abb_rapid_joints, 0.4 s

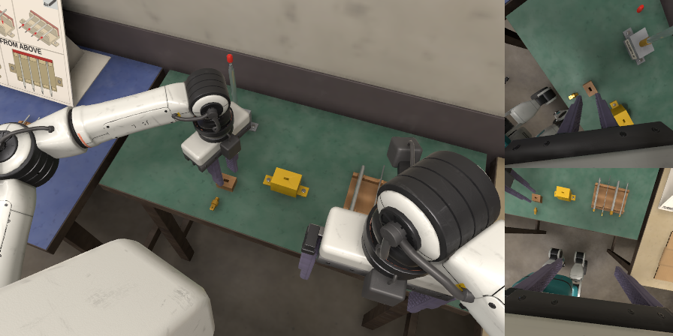R joints -12 141 51 107 -33 96 -130, 313 -202 284, 0 0 -100, 0 -100 0, 128. L joints 101 19 -91 78 -80 95 -56, 515 78 79, 0 0 -100, 91 -42 0, 32. Torso joints 205. Camera 174 -123 797, 45 18 -87, 31 -95 -4
T_ROB_R: MoveAbsJ [-12.1,141.3,51.4,106.7,-33.3,96.4,-129.7], vmax, fine, tool0;
T_ROB_R: g_MoveTo 128.0;
T_ROB_L: MoveAbsJ [101.4,19.1,-91.0,77.7,-80.1,94.9,-55.9], vmax, fine, tool0;
T_ROB_L: g_MoveTo 32.0;
Set_torso [204.7];

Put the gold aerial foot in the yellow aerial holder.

T_ROB_L: MoveAbsJ [100.6,20.6,-90.2,80.8,-80.8,94.9,-68.0], vmax, fine, tool0;
